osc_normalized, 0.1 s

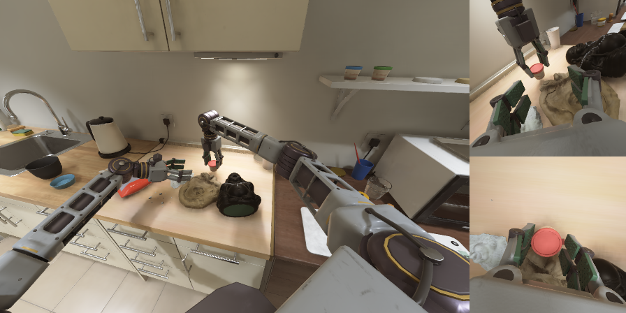R 727 -312 989, 1 -1 -100, -84 -54 0, 57. L 686 -156 1034, 2 -93 -37, -100 -1 -1, 80. Camera 104 -50 1467, 70 -45 -55, -53 -85 0

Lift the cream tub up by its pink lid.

[0.002, 0.025, 0.095, 0.002, -0.001, 0.007, 0.16, 0.021, -0.016, -0.006, -0.073, -0.006, 0.074, -0.43]
